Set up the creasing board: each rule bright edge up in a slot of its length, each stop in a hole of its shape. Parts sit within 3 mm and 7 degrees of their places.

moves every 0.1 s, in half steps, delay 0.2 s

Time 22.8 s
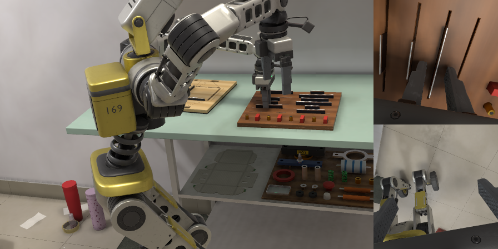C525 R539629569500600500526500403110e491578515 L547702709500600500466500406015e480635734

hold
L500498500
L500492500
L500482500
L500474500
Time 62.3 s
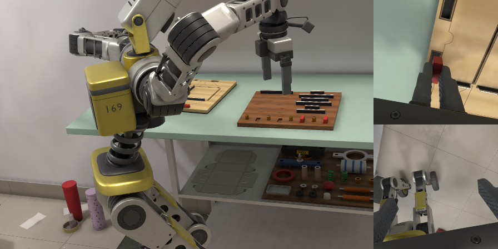C525 R539629569500600500526500403110e492577515 L410696790500600500590500456011e385627724

L500518500
L500520500
L500518500
L502516501
L502510501
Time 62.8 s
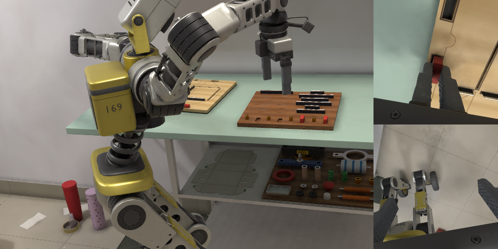C525 R539629569500600500526500403110e492577515 L410701790500600500590500456011e385629725

L501506498
hold
hold
L500502500498500499515
hold
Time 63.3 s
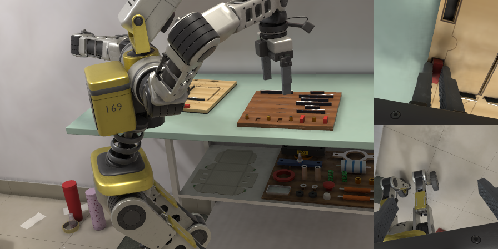C525 R539629569500600500526500403110e492577515 L410703790500600500590500456011e386629725

hold
hold
L500494500
L500486500
L504476495
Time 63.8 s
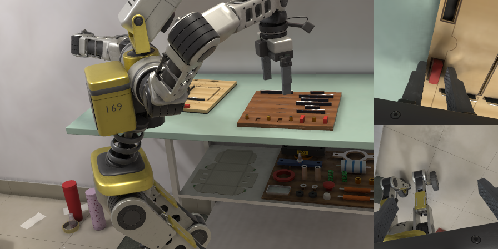C525 R539629569500600500526500403110e492577515 L410703790500600499590500456026e386629725

L513466486
L532462473502502501500
L551466456
L569474441500504500500
L581482428
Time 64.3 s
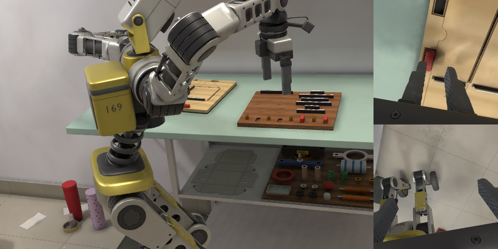C525 R539629569500600500526500403110e492577515 L415695786500600500590500455026e383625722

L590490423498504499500e497500497
L590496421
L592500421499502497500
L592502421501504498500
L592500421500504500500e530504531
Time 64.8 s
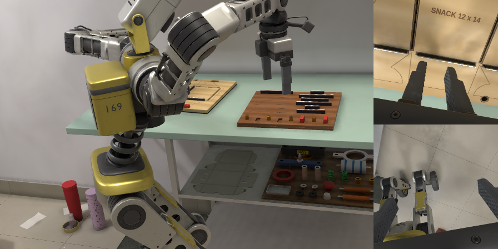C525 R539629569500600500526500403110e492577515 L438692766500600500588500453026e383624722

L590500421e536510536
L590500423498502499500
L590500421498504499500
L592498421
L590502421498502499500
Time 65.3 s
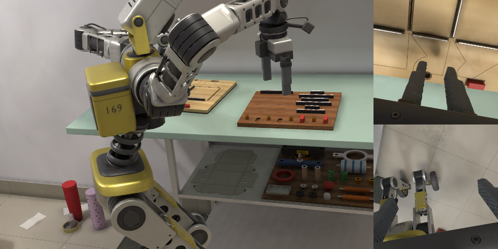C525 R539629569500600500526500403110e491578515 L462692745500600500587500450026e395625733

L590502421498504499500
L590500421
L590500423501502498500
L590500423501502498500e624510527
L590500421500504500500e630508517
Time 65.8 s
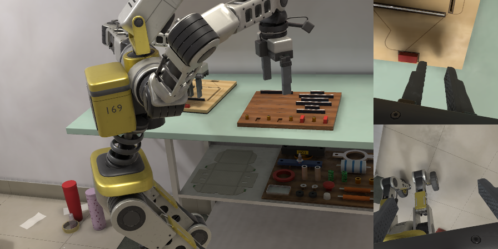C525 R539629569500600500526500403110e491578515 L487692724500600500585500448026e422628745

L592500421e634506503
L592502421498504499500e630508489
L592506421e626508477
L582512426501504498500e614508469
L570516437
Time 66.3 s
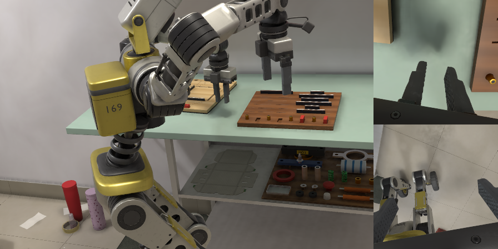C525 R539629569500600500526500403110e492577515 L512692703500600500584500445026e457630745

L553516455498502499500
L534516469498502499500
L518514485
L506508494
hold
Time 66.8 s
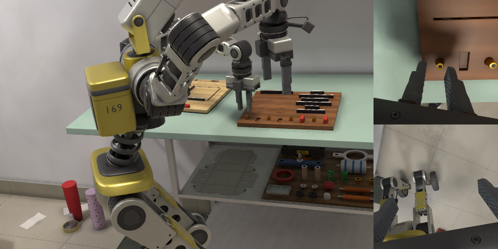C525 R539629569500600500526500403110e491578515 L526697690500600500582500443026e474633738

hold
hold
L499508502
L499516502
L500522500
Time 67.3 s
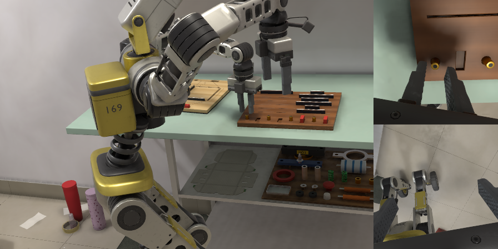C525 R539629569500600500526500403110e491578515 L527698689500600500582500443026e474633738

L500520500
L500516500
L500508500500500500474
L500504500
hold
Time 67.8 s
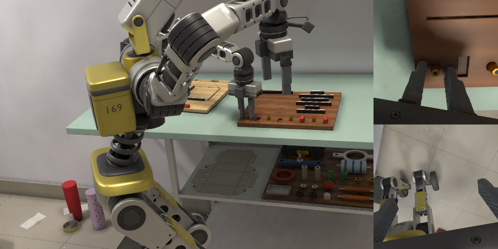C525 R539629569500600500526500403110e491578515 L527702689500600500582500443025e474635738

hold
L500500500
L500492500
L500484500
L500474500
L497470501
L490472509
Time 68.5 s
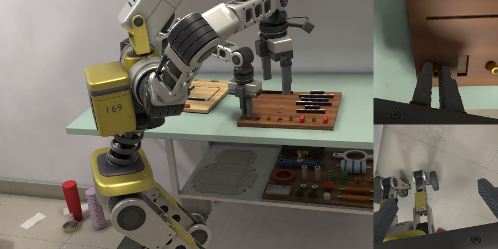C525 R539629569500600500526500403110e491578515 L527700689500600500582500443011e474634738

L480476521
L461478542
L442482559
L424490574
L412494580
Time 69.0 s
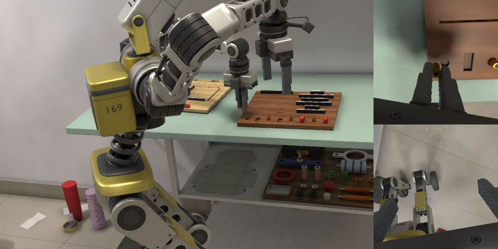C525 R539629569500600500526500403110e492578515 L520693696500600500582500443011e462631743

L405498580
L402500577
L400500576
L397500573
L395500568
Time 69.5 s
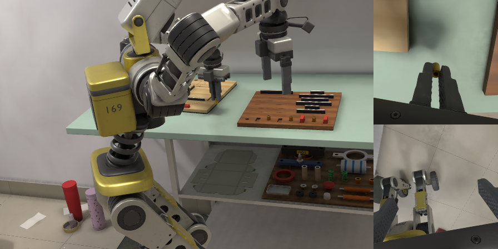C525 R539629569500600500526500403110e492578515 L496692717500600500582499443011e427628746

L393500565e373488451
L392502563e377492439
L394506557e394492432
L406508548
L420508536
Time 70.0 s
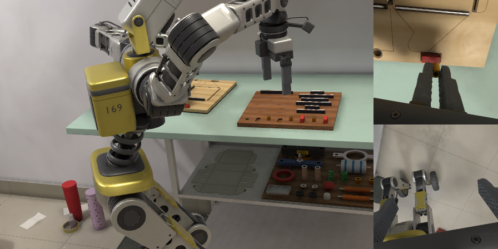C525 R539629569500600500526500403110e492577515 L467692734501600499582499443011e393625732

L445508524
L466510514
L485512508
L497514503
hold
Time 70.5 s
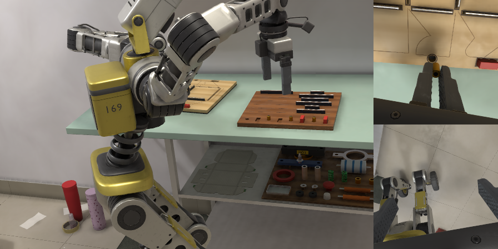C525 R539629569500600500526500403110e492577515 L451695741500600500582500443011e384622723

hold
L500500500
hold
L500502500
L500506500
L499512502
L499518502
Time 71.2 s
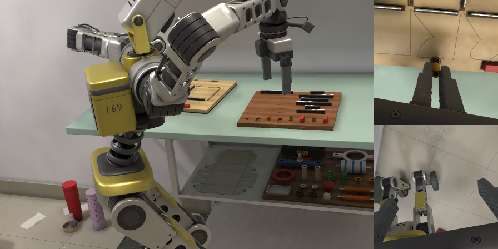C525 R539629569500600500526500403110e492577515 L451697742500600500582500443011e384622723

L500520500e501510503
L501518498e501508503
L500516500
L500514500
L502510501
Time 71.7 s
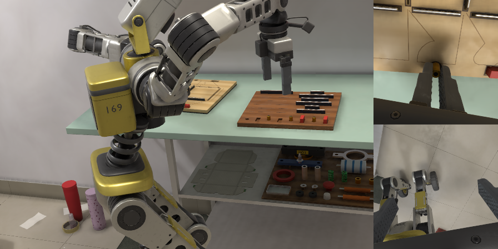C525 R539629569500600500526500403110e492578515 L451701742500600500582500443011e385624724

L500506500
hold
hold
L500502500500500500515
hold
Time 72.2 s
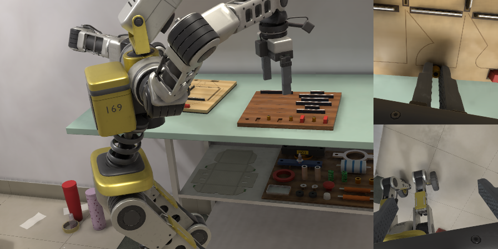C525 R539629569500600500526500403110e492578515 L451703742500600500582500443011e386623725

hold
hold
L500494500
L500486500
L505476497
L516466491
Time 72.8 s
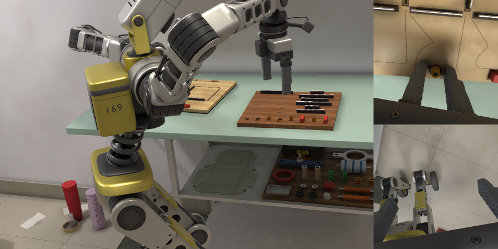C525 R539629569500600500526500403110e492578515 L451702742500600500582500443026e385623724

L538464481
L563468469
L584476457
L597482451
L605490445
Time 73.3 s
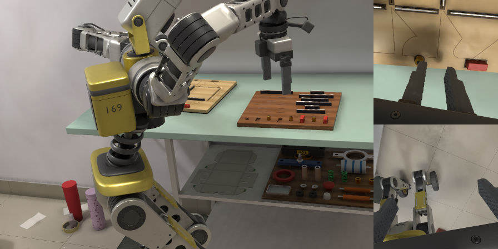C525 R539629569500600500526500403110e491578515 L461694737500600500582500443026e393624732

L608496442
L608500442
L607500441
L607500439e634510522
L607500439e635506508
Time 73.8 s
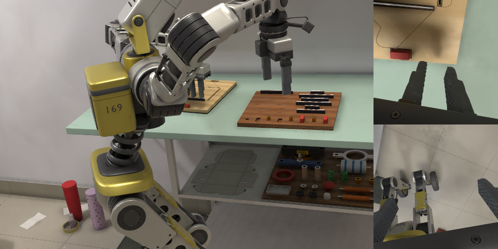C525 R539629569500600500526500403110e491578515 L490692722500600500582500443026e426628746

L605500439e633500494
L604500436e627504482
L604498436e625506468
L604500436e615508461
L604500436e612504449
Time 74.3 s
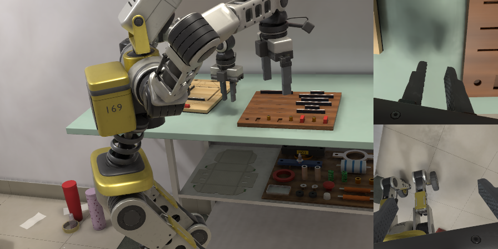C525 R539629569500600500526500403110e492577515 L518692705499600500583501444026e462629743

L603500434
L601502433
L601506433
L593512439
L579518447
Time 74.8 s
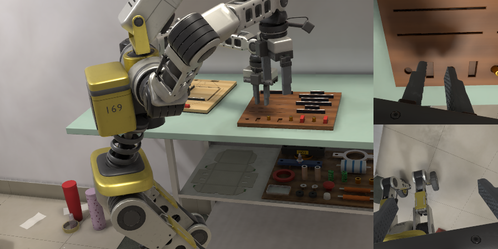C525 R539629569500600500526500403110e491578515 L546692688499600500583501444026e490631726

L560520461
L540518476
L521514488
L508508496
hold
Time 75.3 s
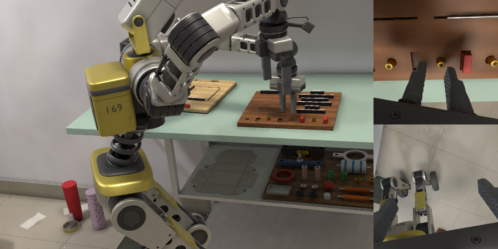C525 R539629569500600500526500403110e491578515 L563697677499600500582500443026e501634712

hold
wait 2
L500508500
L499516502
L499522502
L501520503e498502499
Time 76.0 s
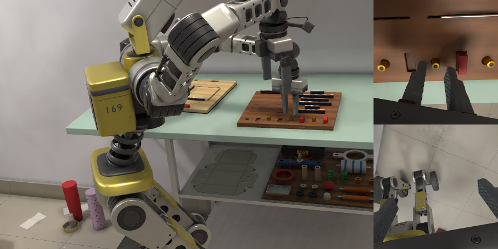C525 R539629569500600500526500403110e491578515 L563698676500600500582500443026e501635712

L502516501
L501508498500500500475
hold
L500500500
hold
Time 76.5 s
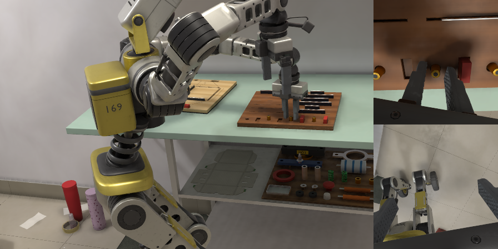C525 R539629569500600500526500403110e492577515 L563702676500600500582500443011e501636712

hold
L500492500
L500482500
L500474500
L497472501
L489472509
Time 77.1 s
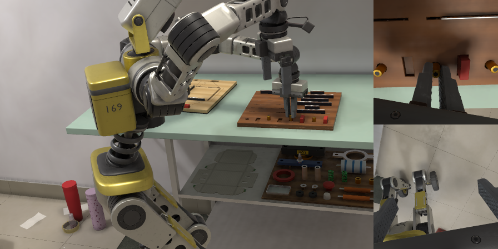C525 R539629569500600500526500403110e492577515 L563699676500600500582500443011e501635712

L475474517
L450480534
L428484550
L409488562e424490580
L397494568e409486581
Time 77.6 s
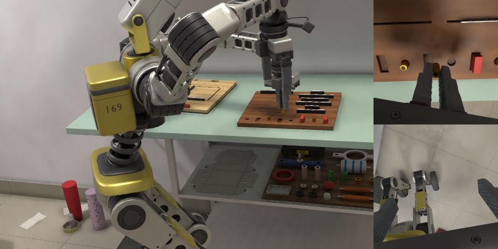C525 R539629569500600500526500403110e492577515 L553693683500600500582500443011e493632723

L390498570
L388500570
L388500570
L388502570
L386502569
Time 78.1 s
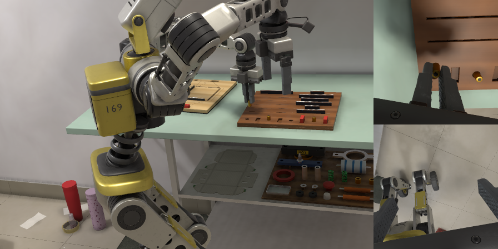C525 R539629569500600500526500403110e492577515 L524692702501600500583499443011e465630742

L386502569
L386500567
L385500566
L385500565
L385500565
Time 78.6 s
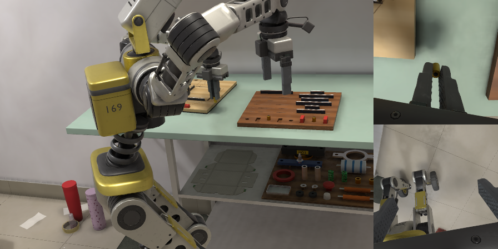C525 R539629569500600500526500403110e492577515 L494692720500600500582499443011e427628746

Re500500500 L386500563e364492446
L384500562
L385502560
L382502561
L383500559e414492416
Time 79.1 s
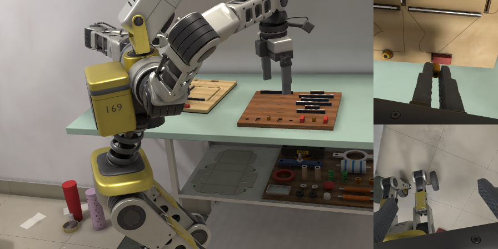C525 R539629569500600500526500403110e492577515 L463692736501600500582499443011e392625730

L383500559e428496419
L383502558e448494430
L386504556e458490437
L399508548e472498452
L418508538
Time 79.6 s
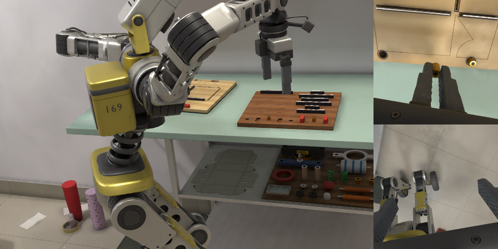C525 R539629569500600500526500403110e492577515 L431693752501600500583499444011e374623710

L445508526
L465508516
L485512508
L495514503
L502510501
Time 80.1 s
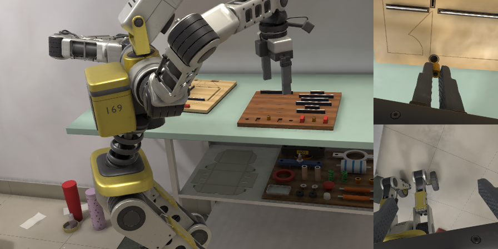C525 R539629569500600500526500403110e491578515 L417695758500600500582500443011e372623705

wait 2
L500500500
hold
L500506500
L500514500
L500518500
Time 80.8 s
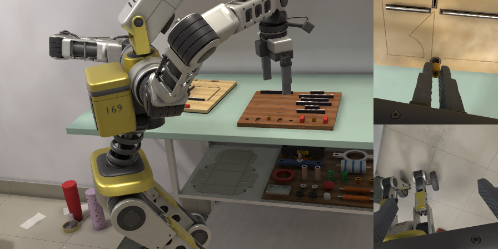C525 R539629569500600500526500403110e491578515 L417697758500600500582500443011e372623705

L500518500
L500518500
L500518500
L500514500
L500510500
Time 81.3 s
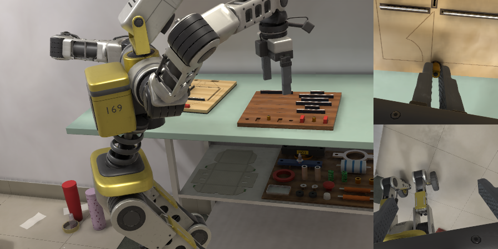C525 R539629569500600500526500403110e491578515 L417701758500600500582500443011e372624707

hold
hold
hold
L500502500500500500515
hold
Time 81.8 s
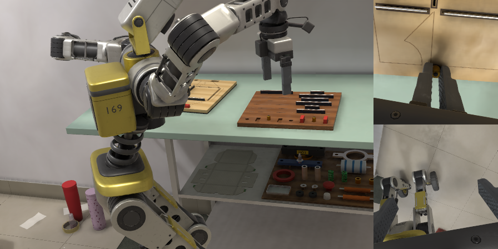C525 R539629569500600500526500403110e491578515 L417703758500600500582500443011e373625707

hold
hold
L500494500
L500486500
L507468498e497496495
L518446496e497492495
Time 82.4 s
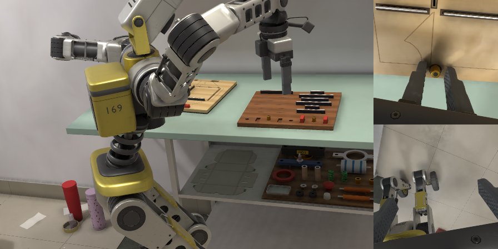C525 R539629569500600500526500403110e491578515 L417702758500600500582500443026e372624707

L540436488
L566438480
L592448472
L608460467e534496556
L617472466e546504569
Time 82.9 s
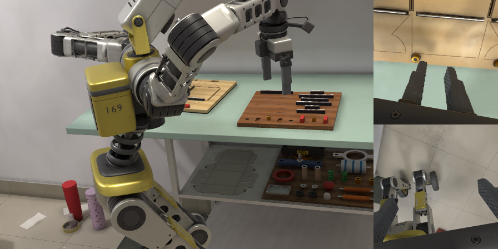C525 R539629569500600500526500403110e491578515 L431687754500600500582500443026e375621711

L619482466e562510578
L620490465
L620494465
L618500464
L620500465
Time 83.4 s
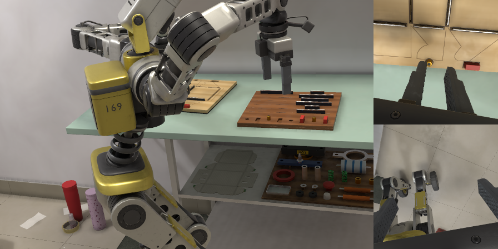C525 R539629569500600500526500403110e492577515 L463682745499600500582500443026e393622731

L620500465
L618500464
L618500464
L618500464
L610500468
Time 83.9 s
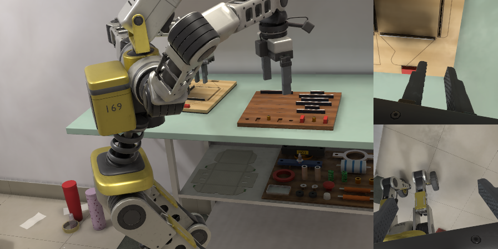C525 R539629569500600500526500403110e492577515 L495682735499600500583500444026e424627746

L594500473
L568500479
L545500486
L523500493
L510500497
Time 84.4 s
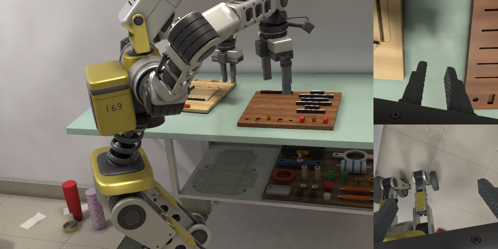C525 R539629569500600500526500403110e492577515 L517682729499600500582500443026e448630746

hold
hold
hold
B504500502
B516500507
B532500514
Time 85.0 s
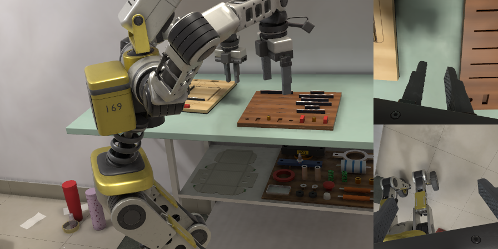C525 R539629570500600500526500403110e492577515 L519682728500600500583500444026e449631746

B546501521
L503502503 B553501524
R501500503 B553501524
B547501521
B535501516
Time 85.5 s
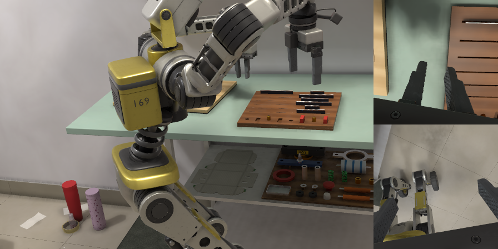C525 R565629584500600500533500406110e522577526 L533682741500600500586500450026e461630753

B518500509
L497498497
R495498496 Le502494501
hold
hold
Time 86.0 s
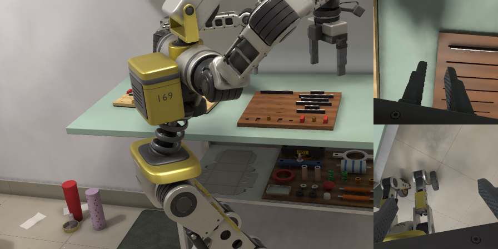C525 R574629590500600500536500407110e534577531 L538682746500600500588500452026e466630757

hold
hold
L503502499500508500500
L506504500500516500500
L511506498500530500500
L516508497500544500500
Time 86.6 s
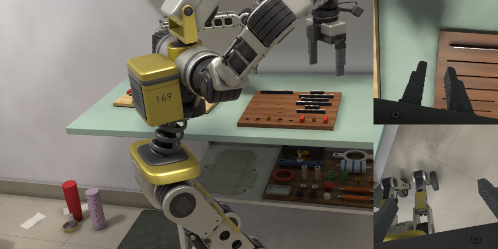C525 R575629590500600500536500407110e533577531 L538682746500600500586500449026e467630756

L520510496500550500500
L523512495500550500500
L525514496500550500500
L525514496500550500500
L523514495500550500500
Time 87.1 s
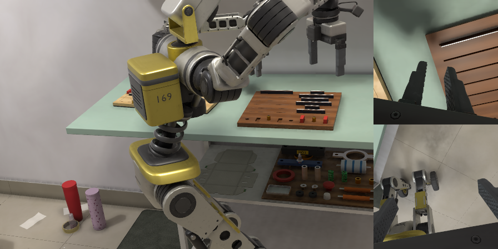C525 R575629590500600500536500407110e533577531 L543685745500600500558500419026e472631756

L523514495500550500500
L525514496500550500500
L525514496500550500500e525496496
L523518495501548498500e523502495
L523520495501548498500e521508494
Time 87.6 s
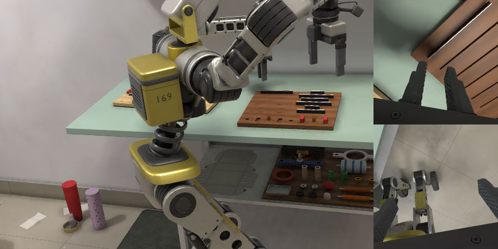C525 R575629590500600500536500407110e533577531 L549689744499600500515500401026e479633755

L518526496500548500500e521508494
L518526498500546500500
L511524498500534500500
L507520498500522500500
L503512499
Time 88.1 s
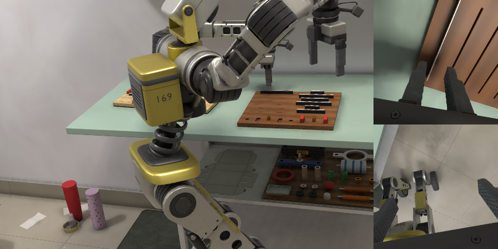C525 R575629590500600500536500407110e533577531 L555695743500600500472500404026e484635754

hold
hold
hold
L499508502
L497516503
L497522503
